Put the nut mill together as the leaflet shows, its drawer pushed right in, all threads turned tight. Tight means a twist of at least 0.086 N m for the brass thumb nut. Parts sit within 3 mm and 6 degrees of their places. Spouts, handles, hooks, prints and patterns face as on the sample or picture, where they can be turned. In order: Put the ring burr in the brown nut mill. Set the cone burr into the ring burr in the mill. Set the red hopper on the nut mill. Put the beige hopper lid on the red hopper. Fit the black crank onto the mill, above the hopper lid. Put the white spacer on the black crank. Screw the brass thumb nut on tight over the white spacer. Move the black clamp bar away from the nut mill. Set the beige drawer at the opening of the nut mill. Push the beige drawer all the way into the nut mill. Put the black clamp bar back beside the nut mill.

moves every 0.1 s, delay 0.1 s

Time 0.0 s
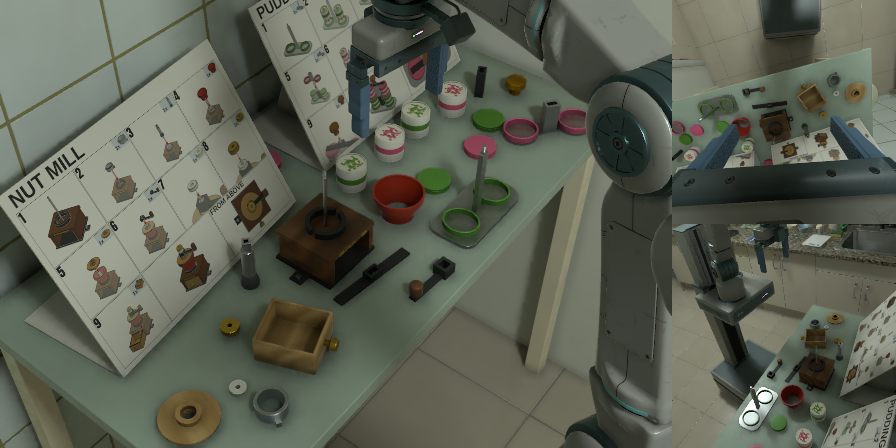C544 R516669469500600499425500434110e562614394

hold
R500497500
R500492500500500500460
R498491498499502499460
R495496496499503499462
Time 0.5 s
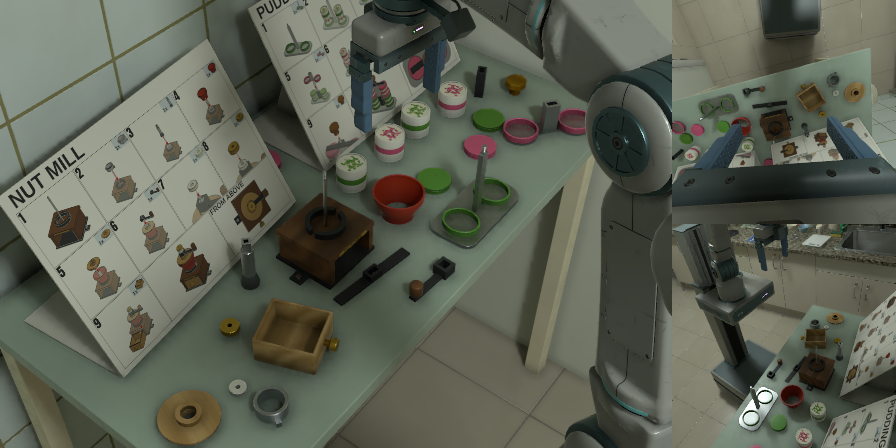C544 R515666469500600499425500434072e562614394

R491509493498505498500
R488523491497507497500
R485536489495510497500
R482545487495511497500
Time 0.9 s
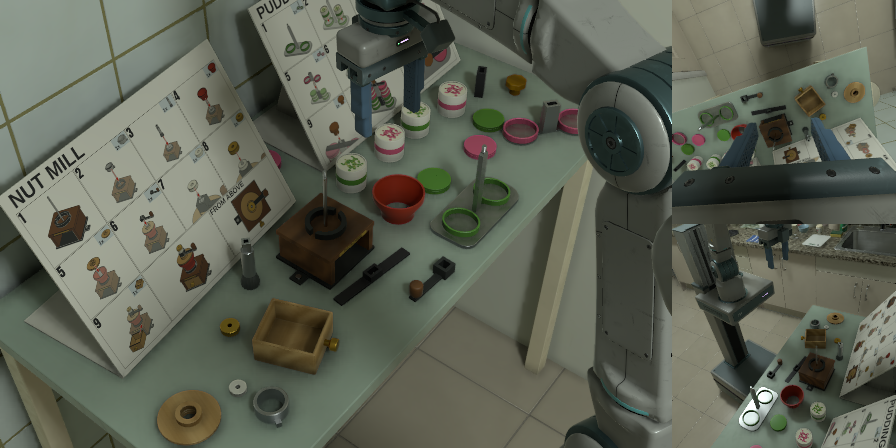C544 R512672466503600496420500440063e561615395

R481548485494512497500
R481549484494512496500
R480549484494513496500
R479550484494513497500
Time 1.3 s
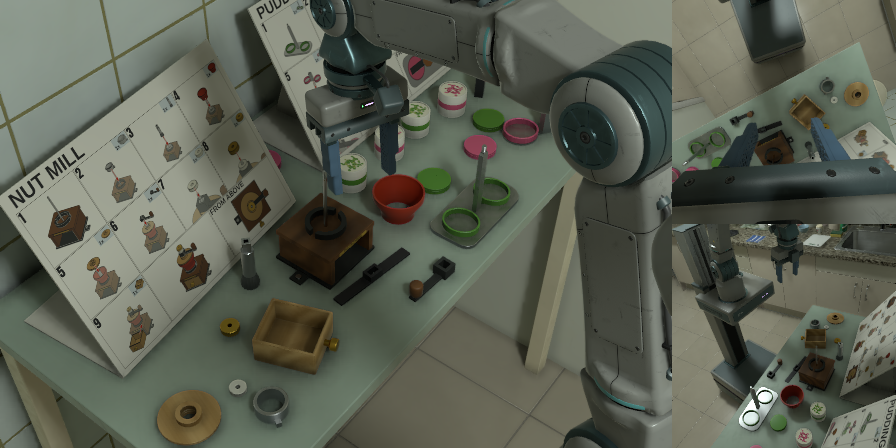C544 R503694460507599486410500456063e554617401

R479549484493513498500
R480549484493512498500
R480549485493512498500
R479549484494512499500
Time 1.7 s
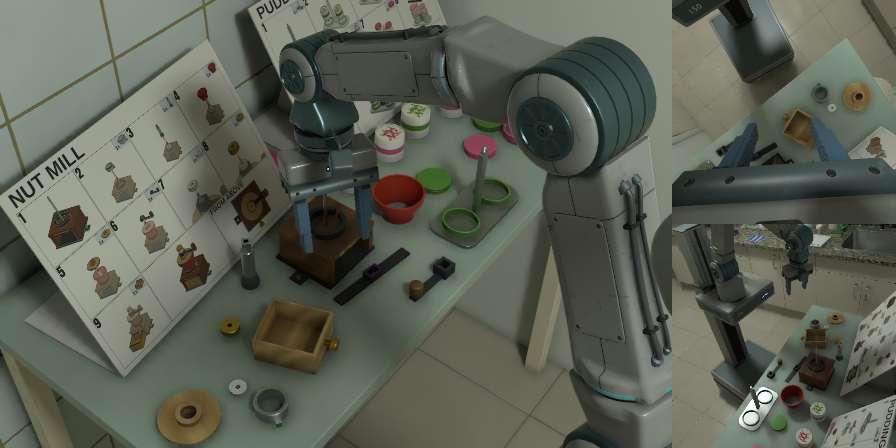C544 R496711454507597477404500471063e549620407

R479549484493513499500
R479548485493513499500
R479548485493512499500
R479549485494512500500
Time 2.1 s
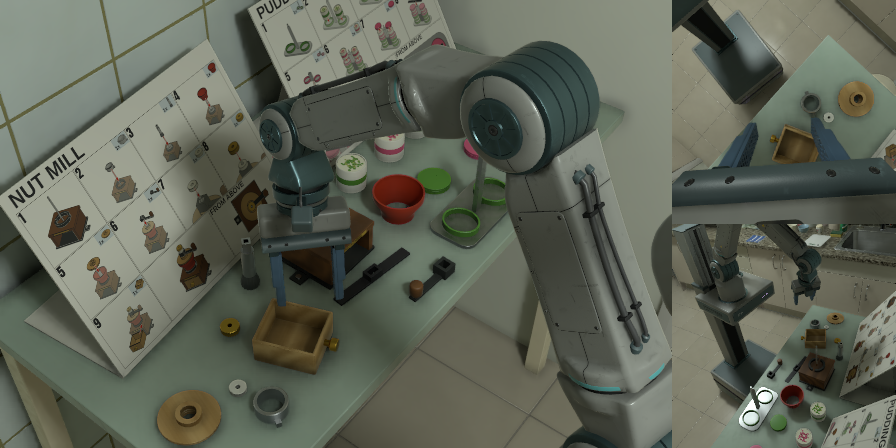C544 R487731448504594466401500488063e540627415

R478549484493512500500
R478548484493513500500
R479545486494512501500
R482540488495510501500
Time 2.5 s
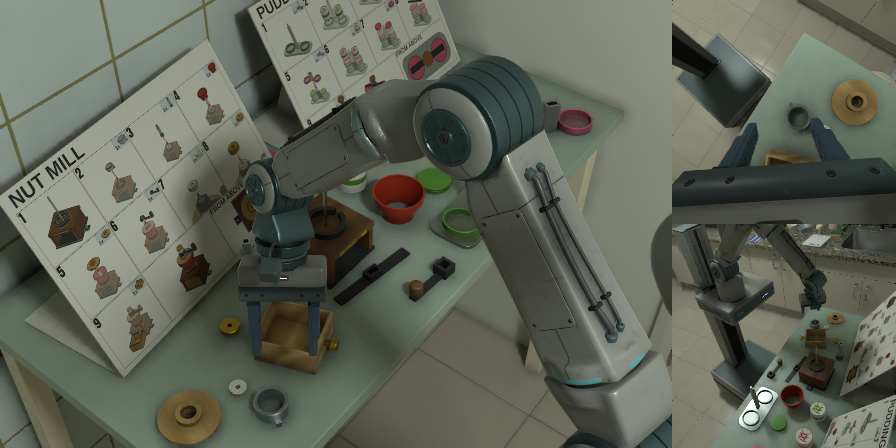C544 R479751441499590457400501505063e531636424

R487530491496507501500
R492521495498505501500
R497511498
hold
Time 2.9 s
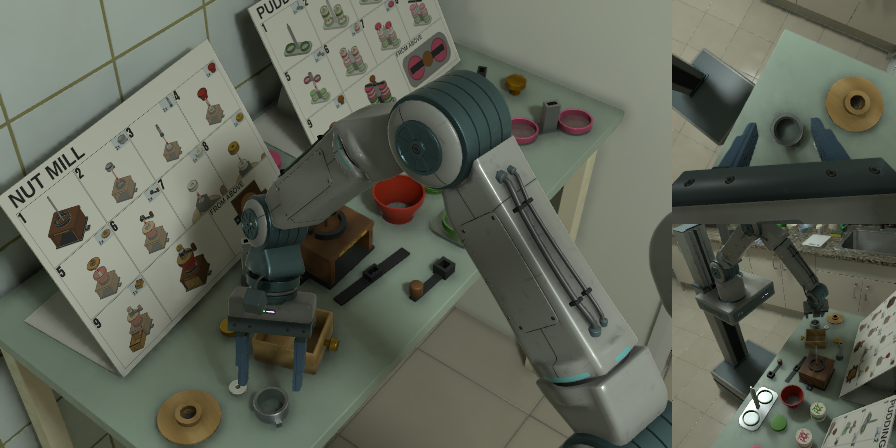C544 R474762438493588454401500515063e525644430

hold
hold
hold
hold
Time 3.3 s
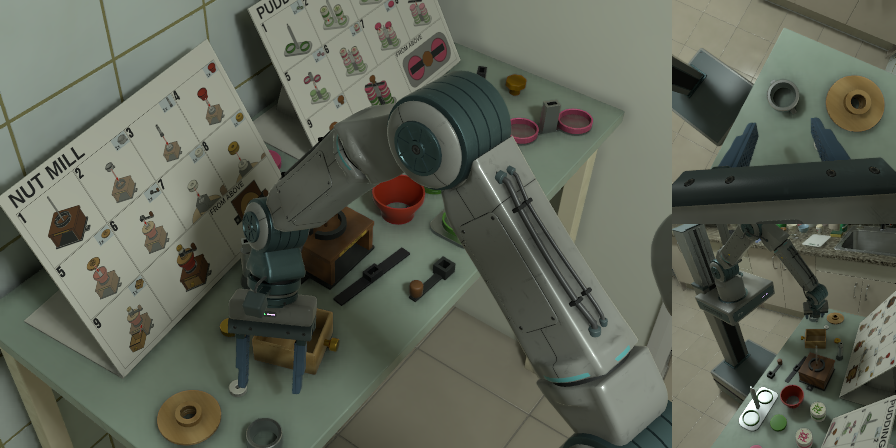C544 R474762438493588454401500515063e525644430

R500500497500501500500
R499501492500503500500
R498502485500505500500
R497502479499508500500
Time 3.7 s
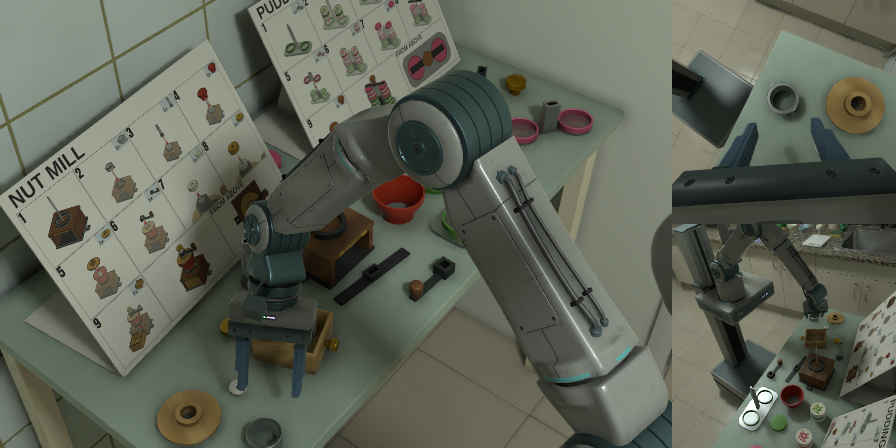C544 R474763436492588454402500517063e525644429

R496502475499509500500
R496503476500509500500
R497502482500507500500
R498501488500505500500
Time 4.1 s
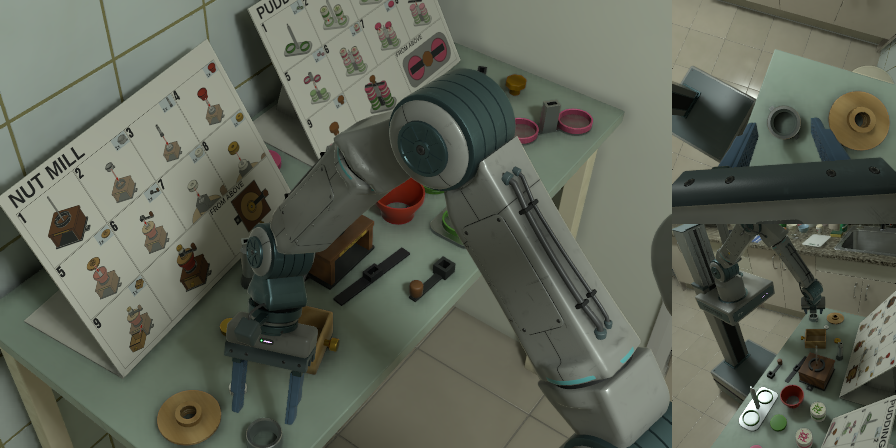C544 R472764427487588455404500529063e525641426

hold
hold
R500500500
hold
hold
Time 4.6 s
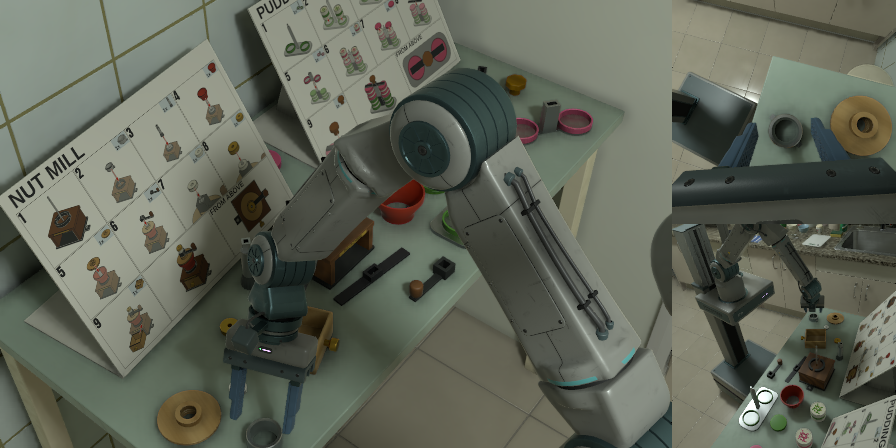C544 R472764425485588455405500532063e525640425

R500504500
R500509500
R500515500
R500517500
R500516500
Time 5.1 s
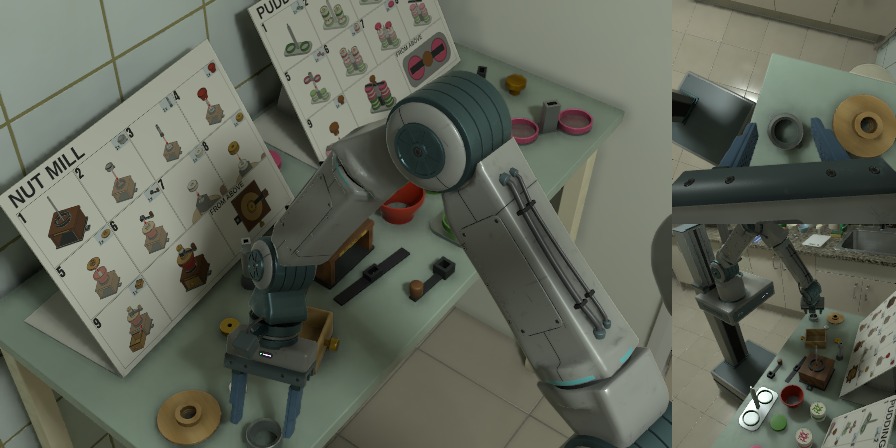C544 R472768425485588455405500532063e524644427

R500512500
R500507500
hold
hold
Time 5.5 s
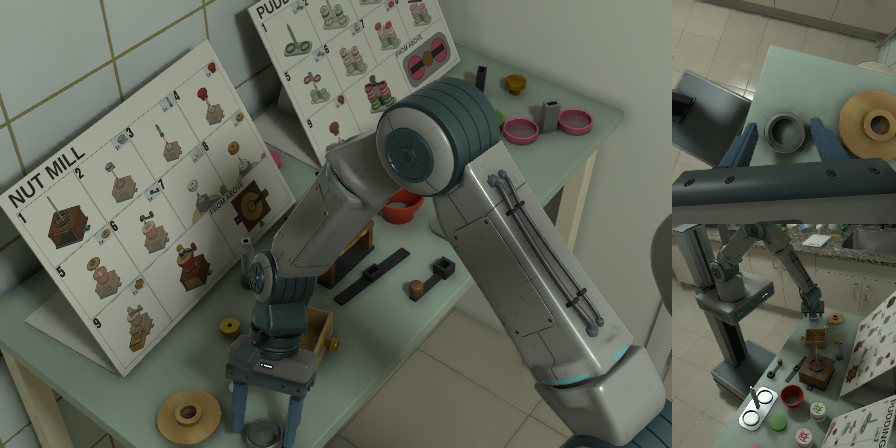C544 R472772425485588455405500531063e522646429

R500499500500500500460
R500499500500500500460
R500500500500500500460
R500500500500500500490
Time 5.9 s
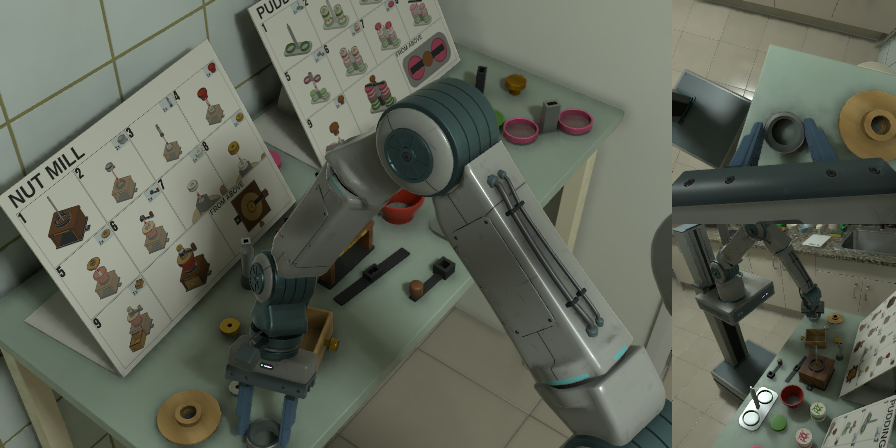C544 R472772425485588455405500531048e522646429

R500500500500500500490
R500500500500500500490
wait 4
R500494500
R500486501
R501472504500501500500
R502461508500502500500
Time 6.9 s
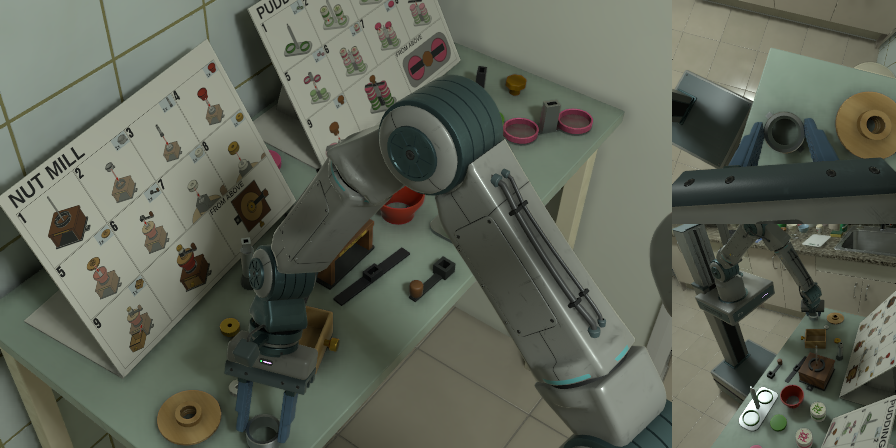C544 R471769425485588455405500532048e523644428

R504455518500506500500
R506455528499510500500
R508461540499514500500
R510469548500516500500
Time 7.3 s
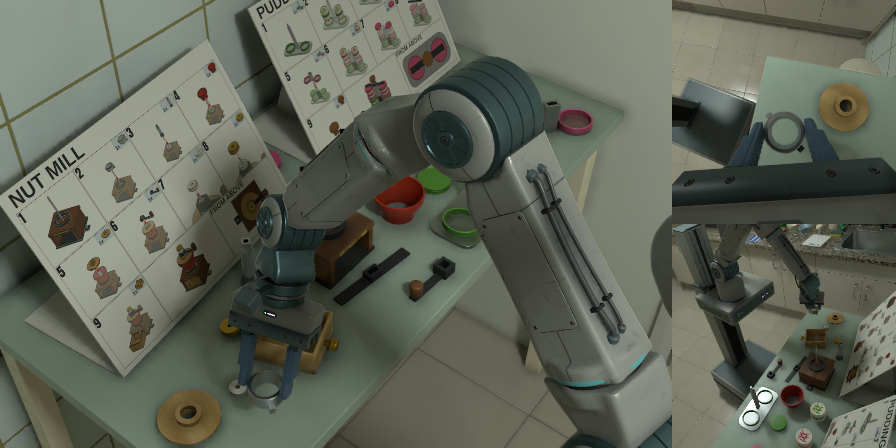C544 R473752433481588456409500541048e531635422

R510476552500517500500
R511479554500518500500
R511480555500518500500
R512480555500518500500
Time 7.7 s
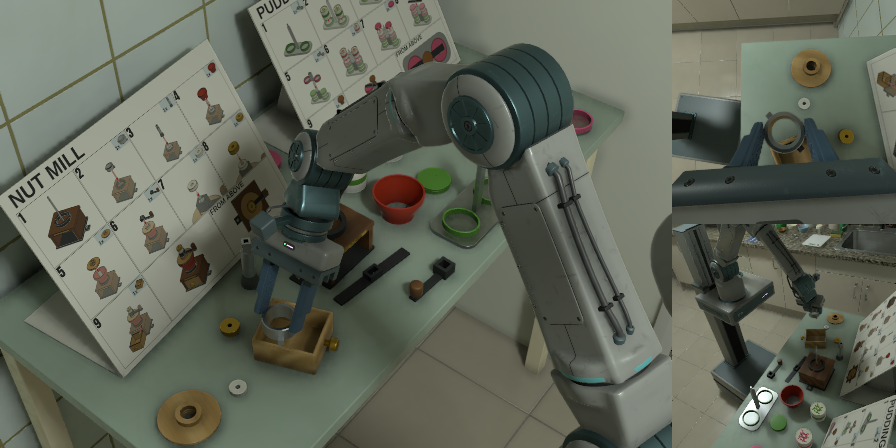C544 R478742454471588462421501562048e537633424

R511480554500518500500
R512480554500519500500
R511479555500519500500
R512479555500518500500
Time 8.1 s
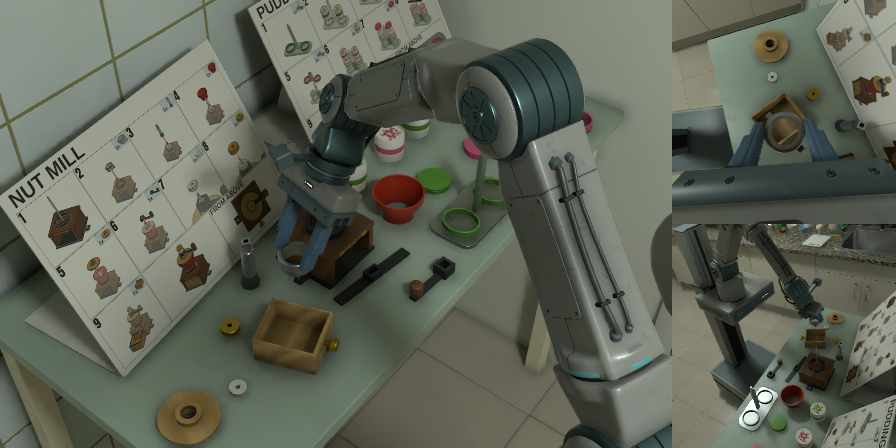C544 R483733479462588472442501581048e541635429

R512480555501518500500
R512480554501518500500
R511480554501518500500
R511482551500517500500
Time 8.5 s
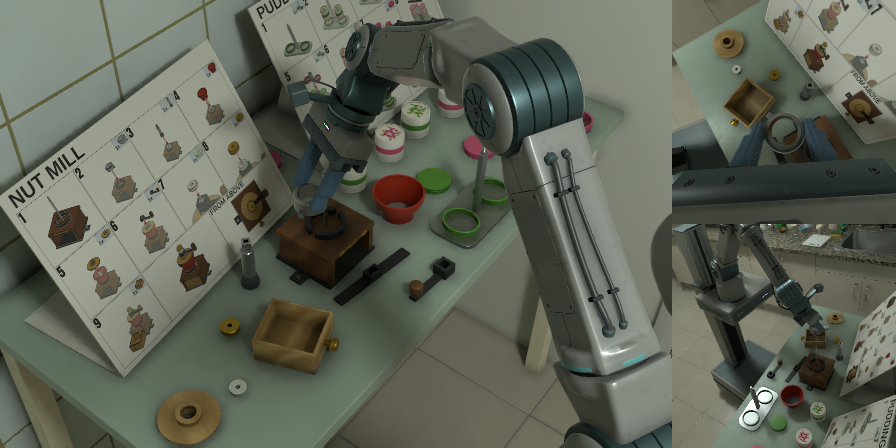C544 R487726498457588481461501592048e543637433

R509488543500514500500
R508495533500511500500
R504504519501507501500
R502509509
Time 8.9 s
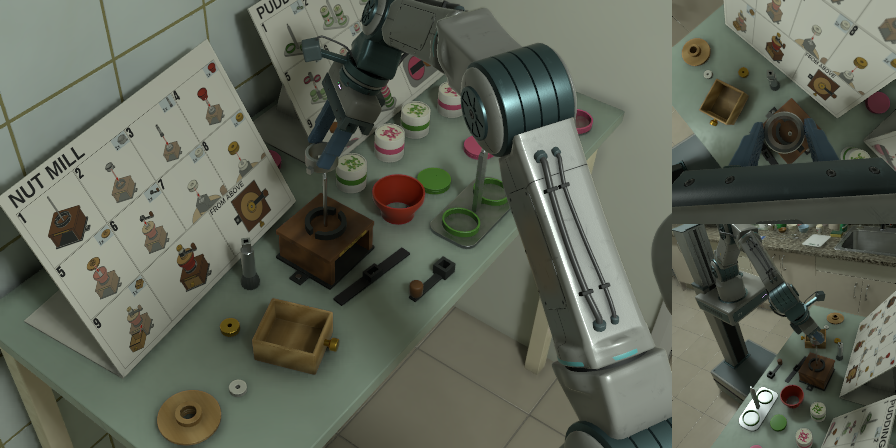C544 R491722514454588489478501598048e543643439

R501508502500501500500
hold
hold
hold
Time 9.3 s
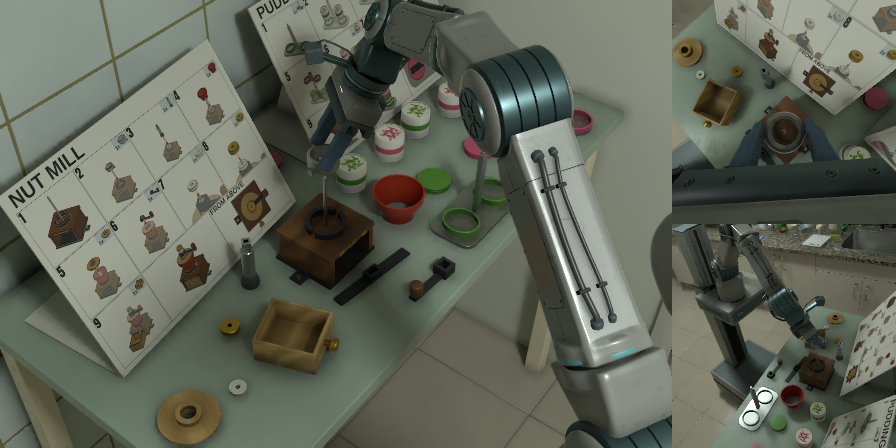C544 R491725515454588490480501598048e543644441

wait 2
R500506499
R501513499
R501525499
R501534500
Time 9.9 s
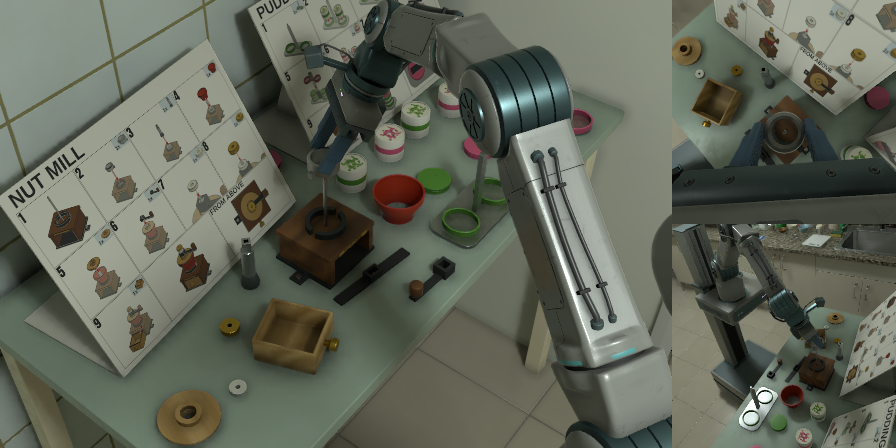C544 R491727515454588490480501598048e543645441

R500540500
R500541500
R500539500
R501535499e501515512
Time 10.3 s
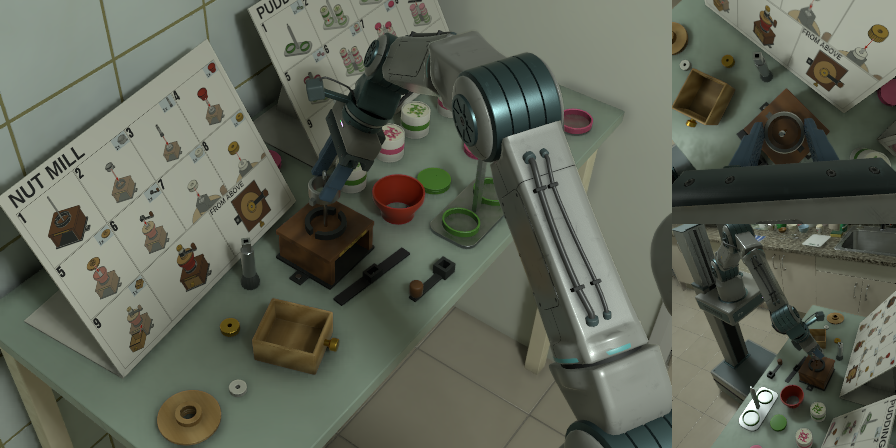C544 R491742515454588490480501598048e542650445

R501526499e502511509
R500516500
R500509500
R500508500
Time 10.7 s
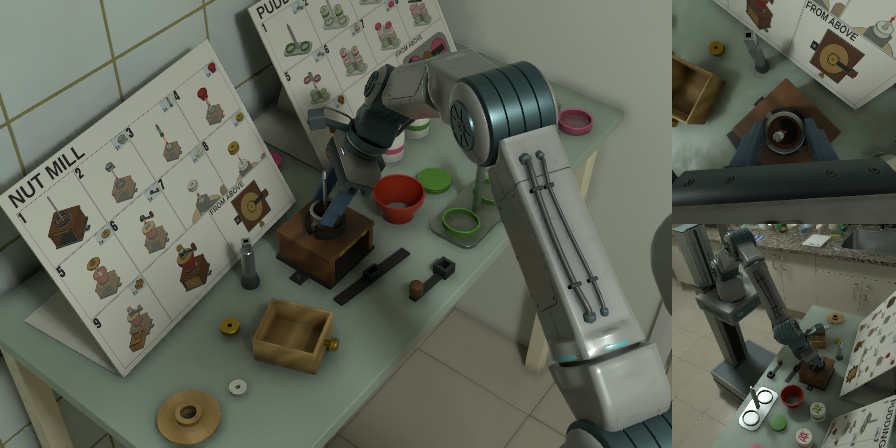C544 R491753515454588490480501598048e542655449

R500507500
R500506500
R500504500
hold
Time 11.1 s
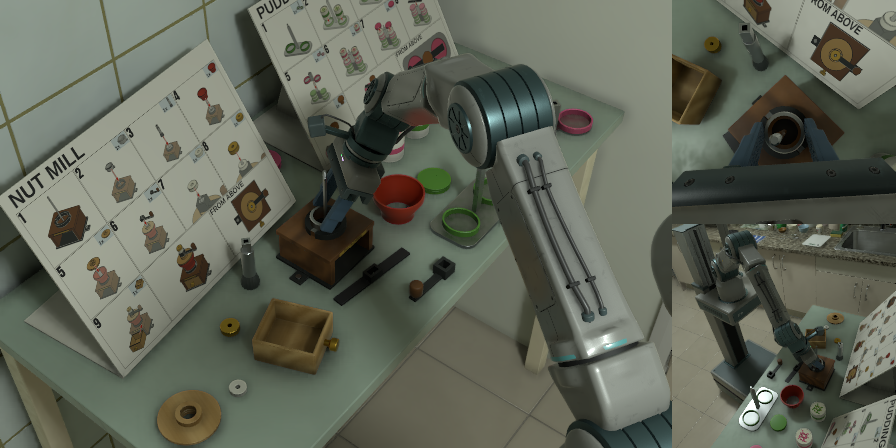C544 R491756515454588490480501598048e542656450

hold
R500501500499500500515
hold
hold
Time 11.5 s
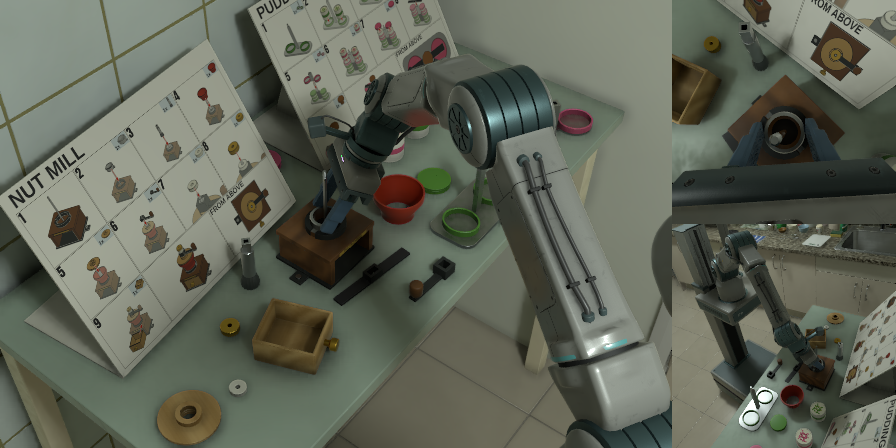C544 R491756515454588490480501598063e542656450

hold
R500498500
R500492500
R500481500
R500467500
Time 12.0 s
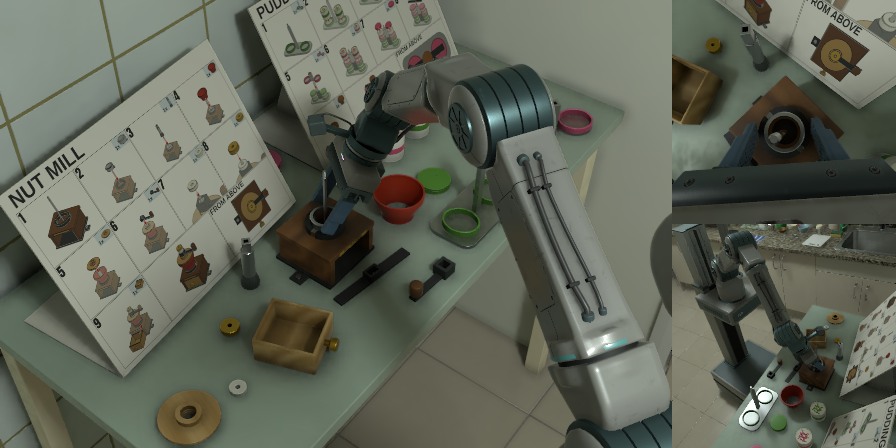C544 R491755515454588489480501598063e542656450

R500457500
R500450500
R499453499500500499500
R497461498501500498500
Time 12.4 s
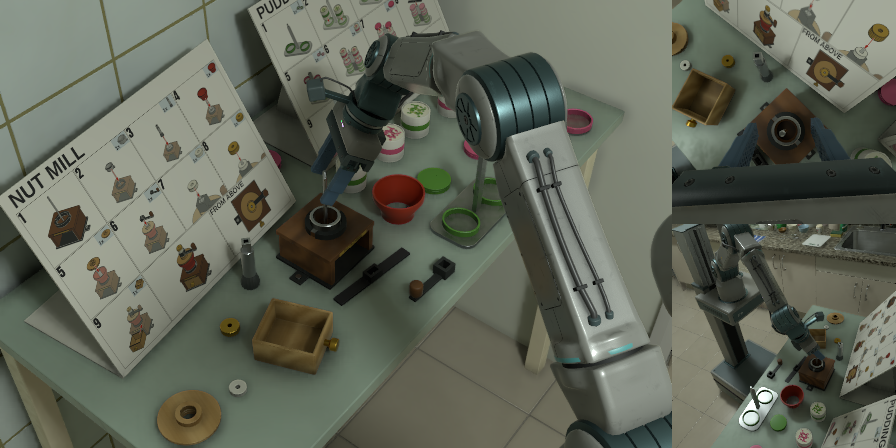C544 R491737515454588490480501598063e543649445

R490477495501500496465
R483494490502501492500
R474511486502501488500
R466521481503501484500
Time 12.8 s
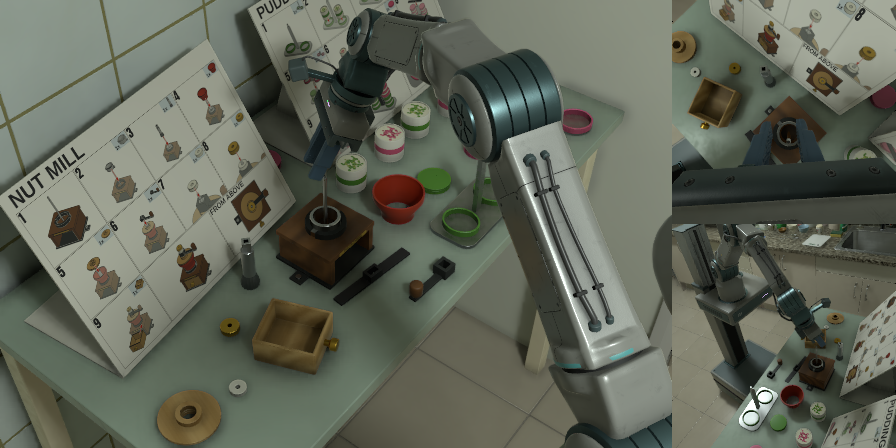C544 R487730512461592492481501598028e540645440

R461527479504501482500
R460529478504502481500
R463527479504502482500
R467524482503502484500
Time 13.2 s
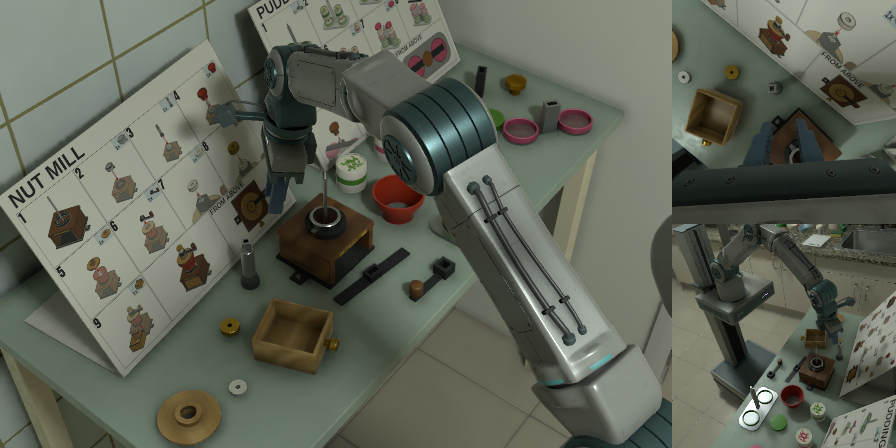C544 R472740504485599496483501599028e523650434

R475519487502501488500
R485515492501500492500
R494509496501500496500
R499504499
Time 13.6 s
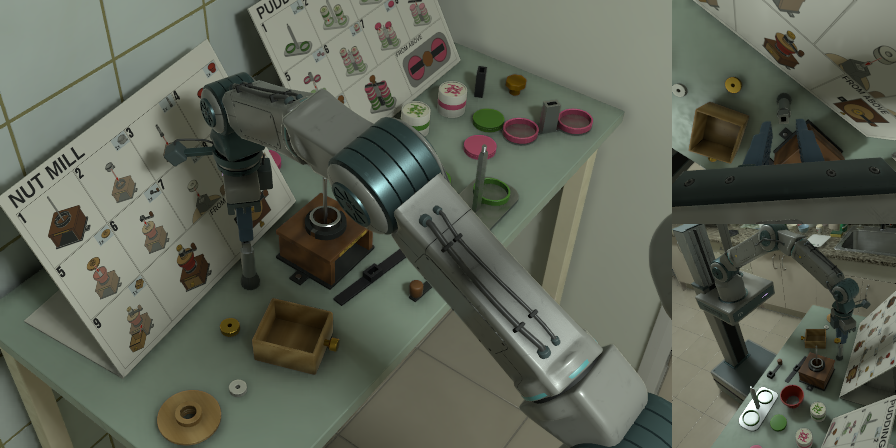C544 R462748499500600499484501599028e510660430

hold
hold
hold
R500504500
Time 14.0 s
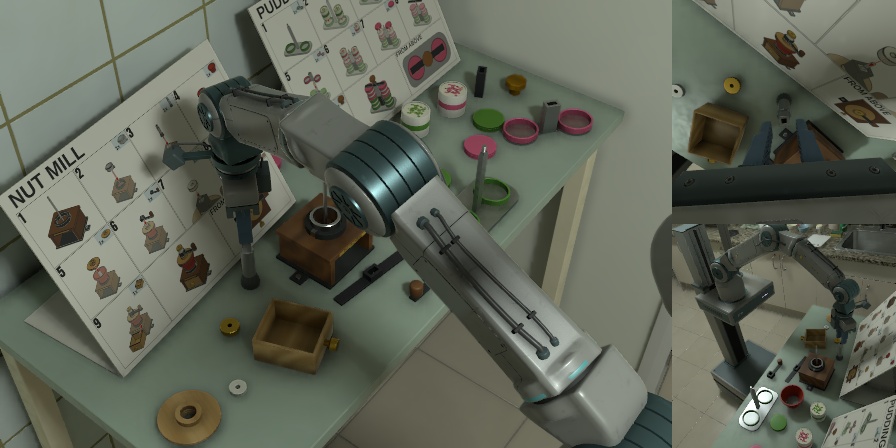C544 R462748499500600500484500599028e509660430

R500510500
R500516500
R500517500
R500515500
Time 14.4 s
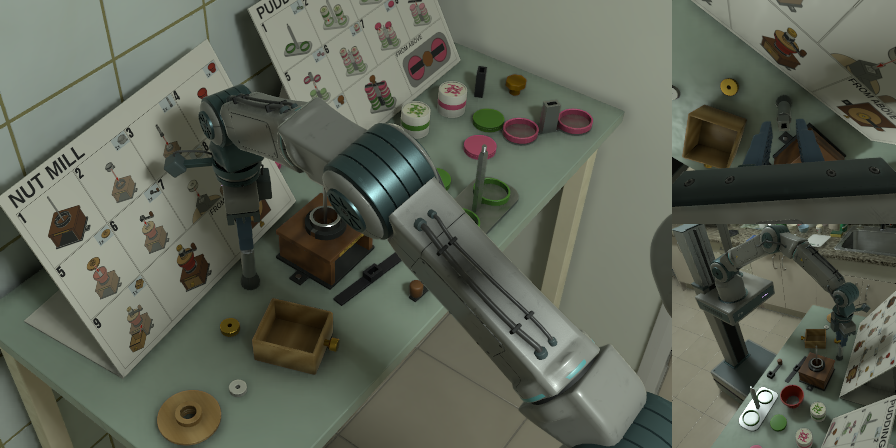C544 R462754499500600500484500599028e509663431

R500512500
R500507500
hold
hold
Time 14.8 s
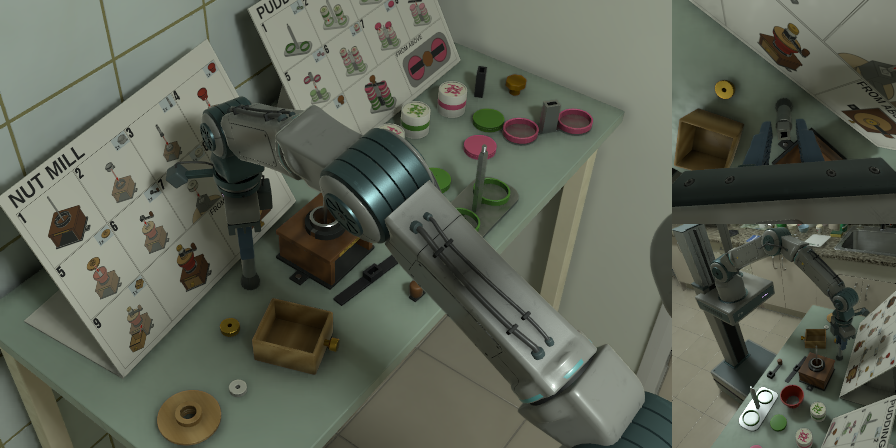C544 R462757499500600500484500599028e508664431

R501500500500500500472
hold
hold
R500500500
hold
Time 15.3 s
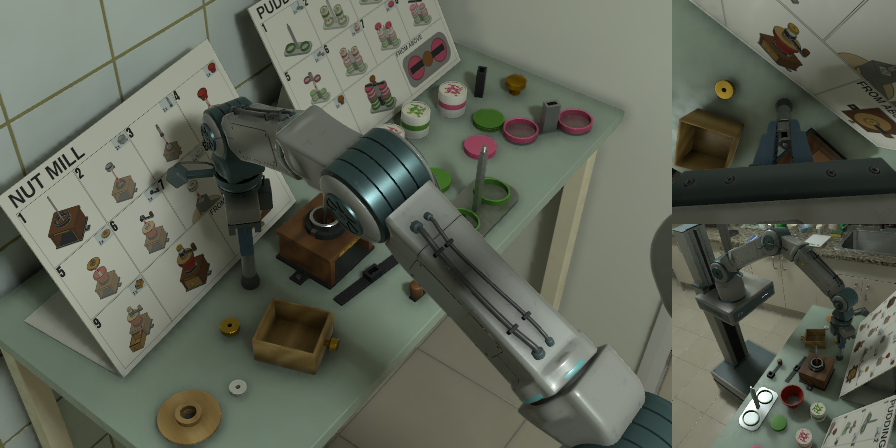C544 R462757499500600500484500599013e508664431

hold
R500494500
R501486500
R501472501
R503460501500498500500
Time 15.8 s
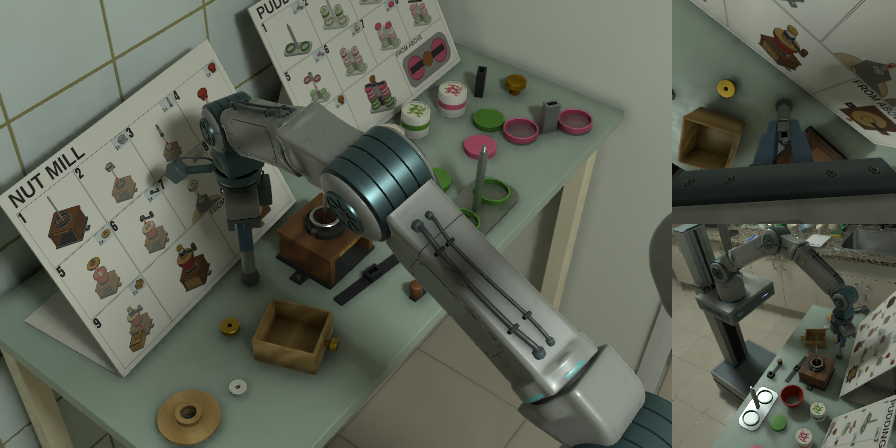C544 R463754499500600500484501599013e508663431

R507450504500495500500
R512446506500492500500
R517446510500488501500
R522448512500485500500
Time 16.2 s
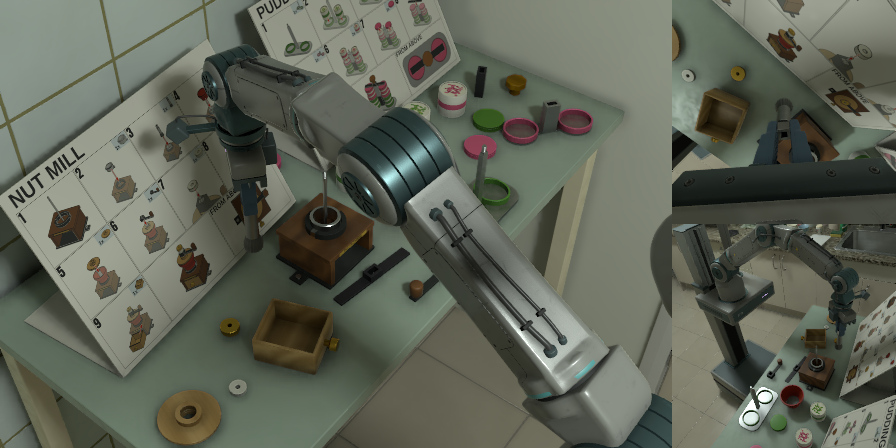C544 R467732501500600500474500597013e514654429

R526454514500482500500
R528460515500481500500
R528467515500480500500
R529471515500480500500
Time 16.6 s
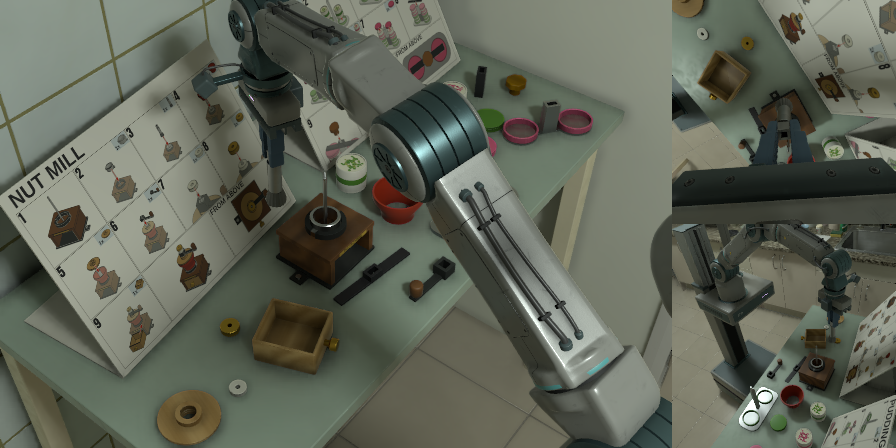C544 R476716506500600500453500588013e521649431

R529476515500480500500
R529480515500480500500
R526486514500482500500
R522493512500485500500
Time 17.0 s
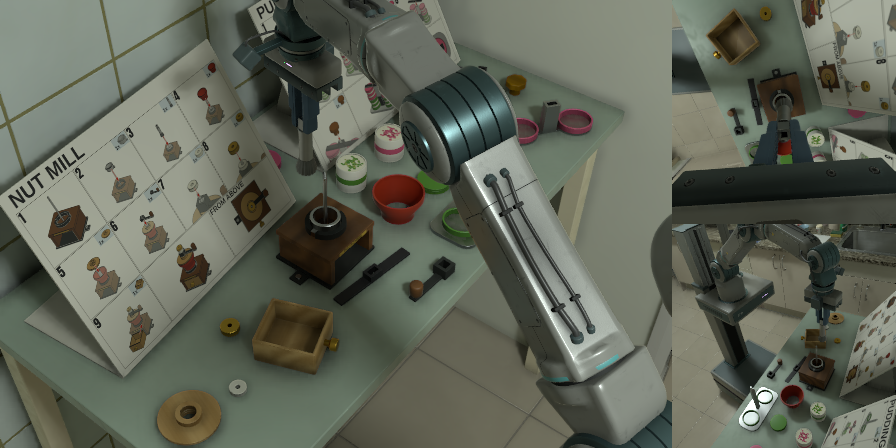C544 R487707512500600500430500572013e528646434

R514502507500490500500
R507509504500495500500
hold
R500504500
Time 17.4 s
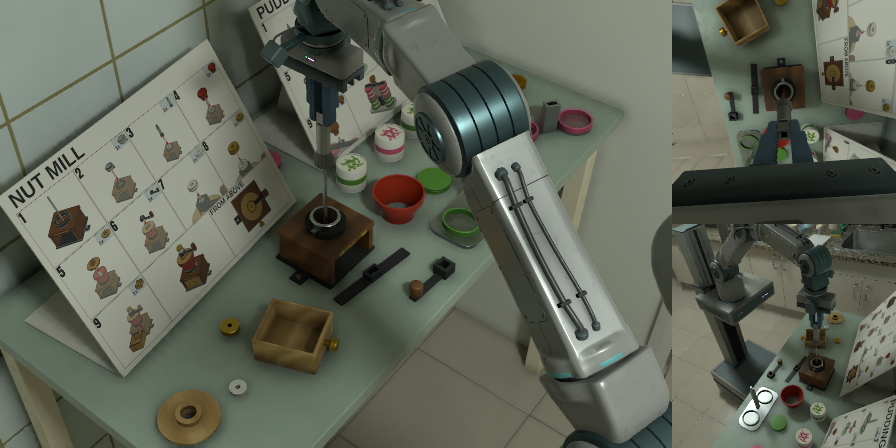C544 R493709515500600500422500563013e531646436

R500500500500500500500
hold
R500499500
R500501500
R501504500
R501507500
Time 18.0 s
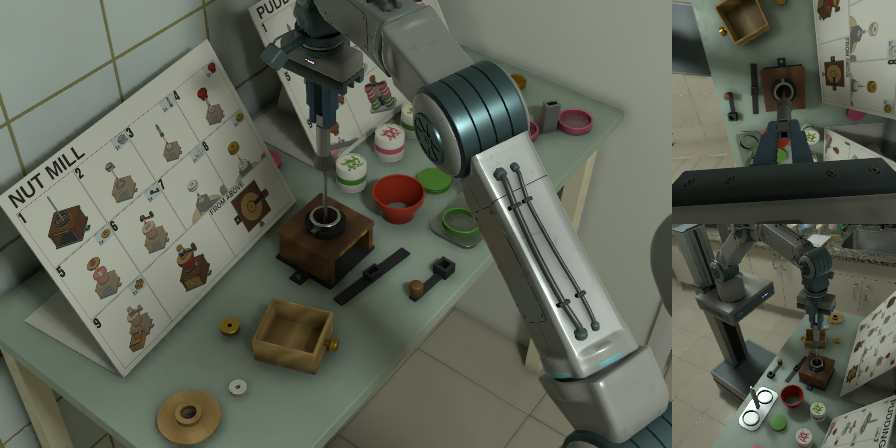C544 R493709515500600500422500563013e531646436

R500508500
R500509499
R500510499
R500510500
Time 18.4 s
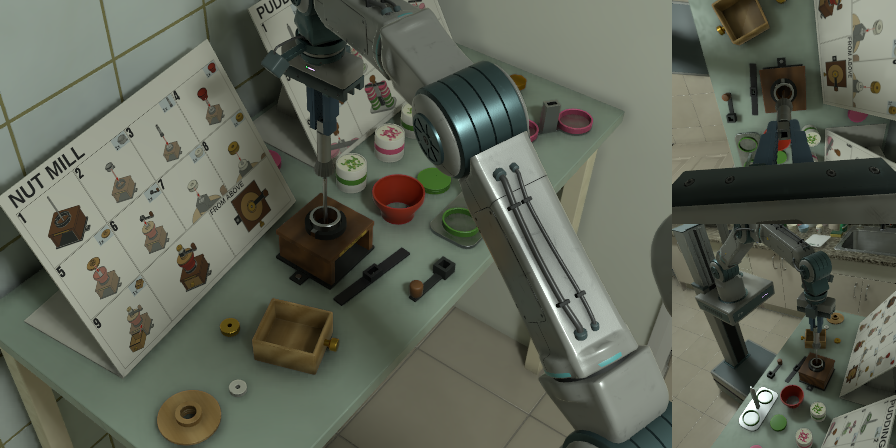C544 R493713515500600500422500563014e531646436

R500509500
R500506500
hold
hold
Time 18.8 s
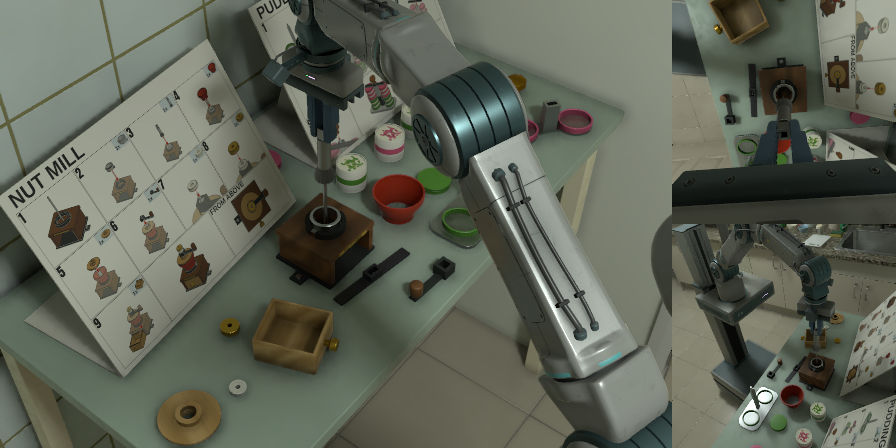C544 R493715515500600500422500563014e531646436

R500502500
R500501499
hold
R501501499
R501502499
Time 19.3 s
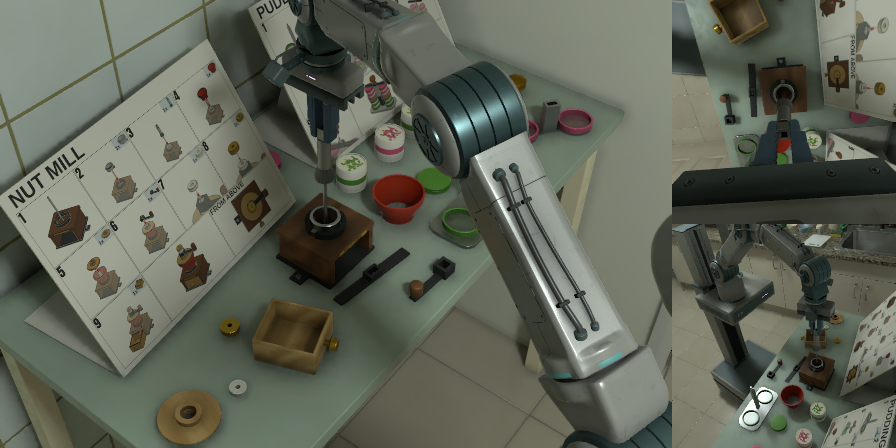C544 R493715515500600500422500563013e531646436

R500503499
R500503500
hold
hold
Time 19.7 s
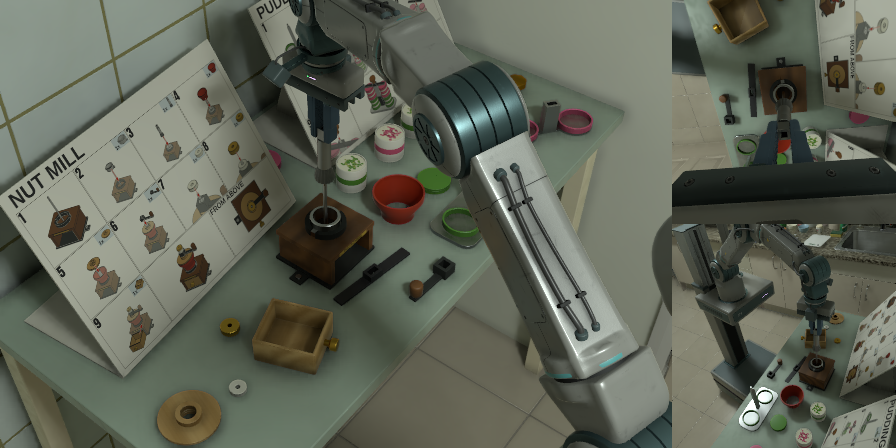C544 R493715515500600500422500563013e531646436

hold
R500501500
R500499500
R500497500500500500500
R500495500
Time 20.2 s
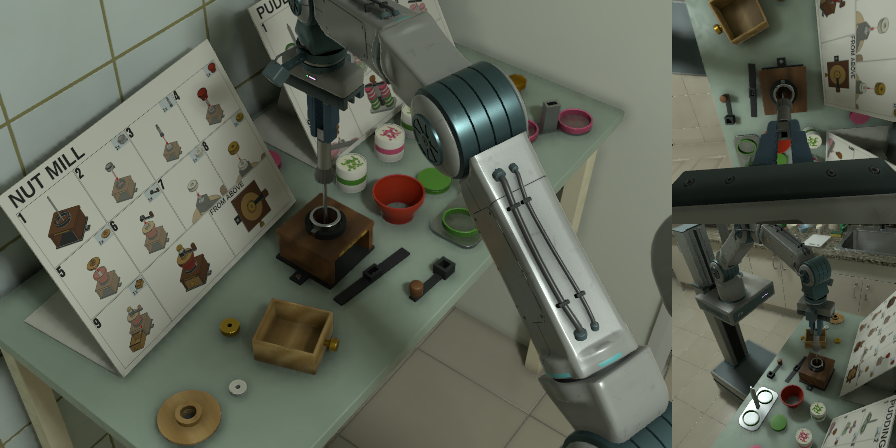C544 R493715515500600500422500563013e531646436

hold
hold
R500499500
hold
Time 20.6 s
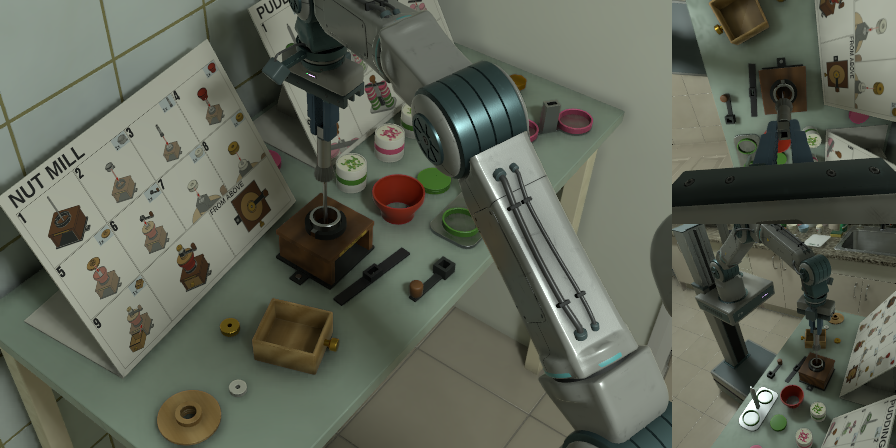C544 R493714515500600500422500563013e531646436

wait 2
R500501500
R500502500
R500504499
R500505499
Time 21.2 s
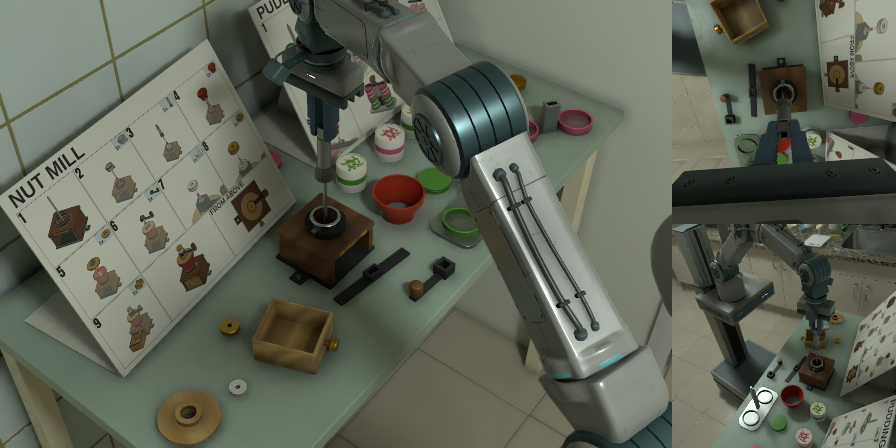C544 R493715515500600500422500563013e531646436

hold
R500501500
hold
hold
R501502500
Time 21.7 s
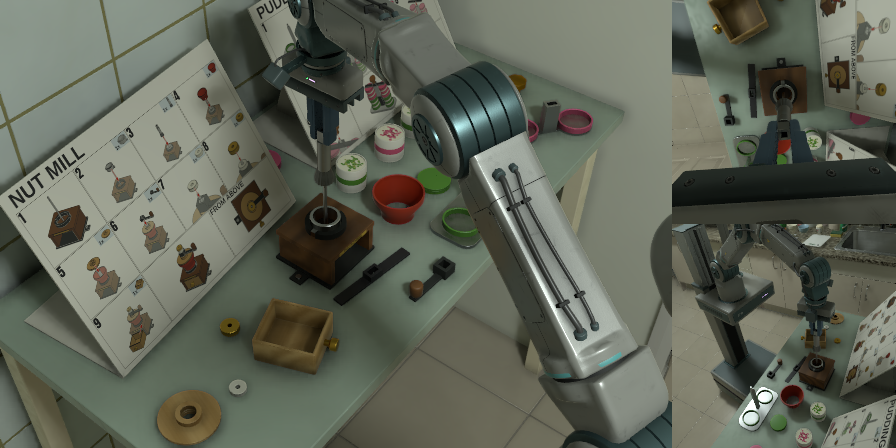C544 R493716515500600500422500563013e531646436

R501506500
R500516500
R500525500
R500534499
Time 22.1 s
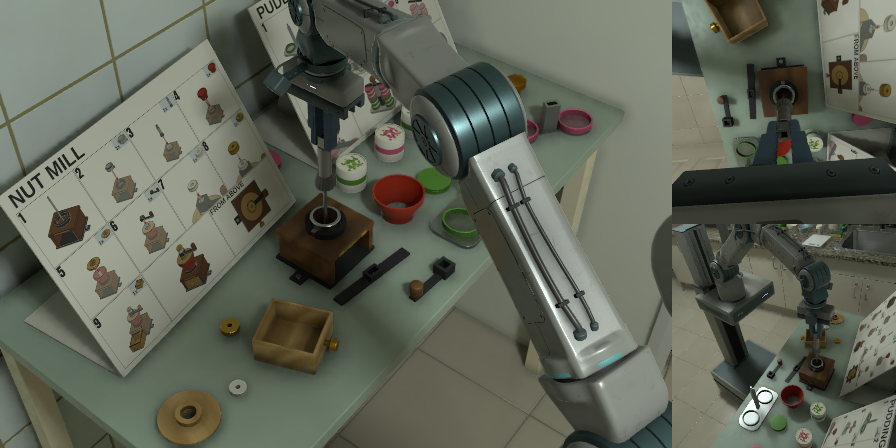C544 R493720515500600500422500563013e531646436

R500538499
R500538500
R500535500
R500524500
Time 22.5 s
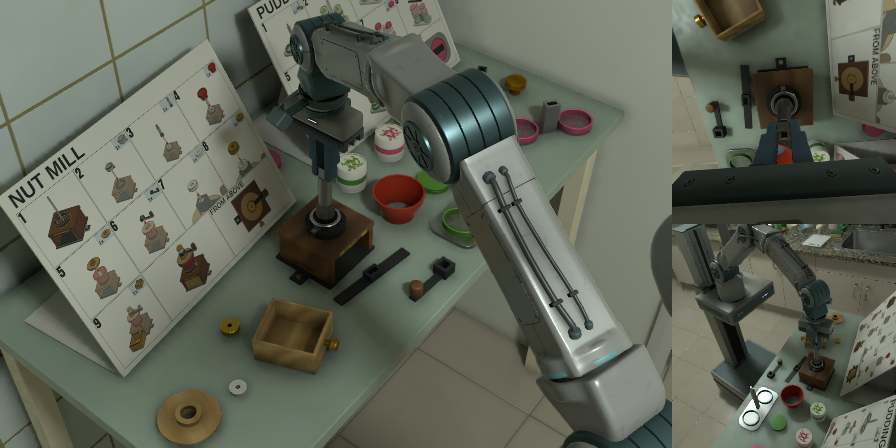C544 R493735515500600500422500563013e529650438

R501514499
R500505500
R500501500
hold
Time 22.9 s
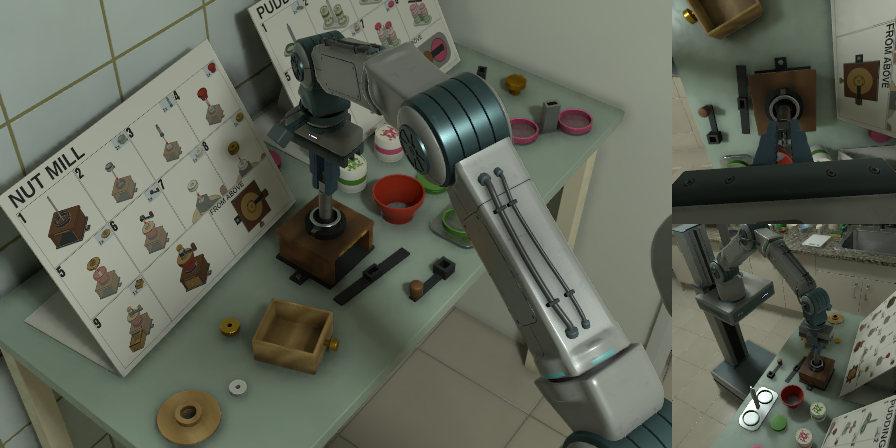C544 R493741515500600500422500563014e528652439

hold
R500501500500500500514
hold
hold
hold
